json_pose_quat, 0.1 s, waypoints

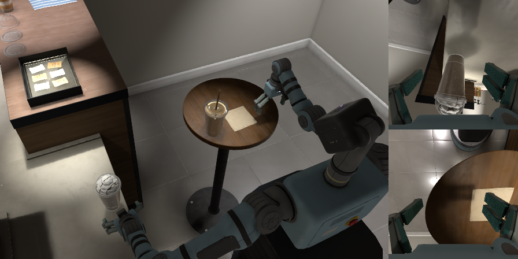R 552 -212 218, 0 0 -100, 0 100 0, 120. L 391 535 93, 73 3 -69, -18 97 -15, 120. Camera -274 595 1305, 58 -31 -75, -42 -90 4
{"right": {"position": [0.552, -0.212, 0.218], "rotation": [0.000, 0.000, -1.000, 0.000], "gripper": 0.120}, "left": {"position": [0.391, 0.535, 0.093], "rotation": [0.394, -0.111, 0.912, -0.032], "gripper": 0.120}}

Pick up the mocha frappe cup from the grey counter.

{"right": {"position": [0.552, -0.212, 0.217]}, "left": {"position": [0.393, 0.538, 0.086], "rotation": [0.530, -0.093, 0.843, -0.009]}}
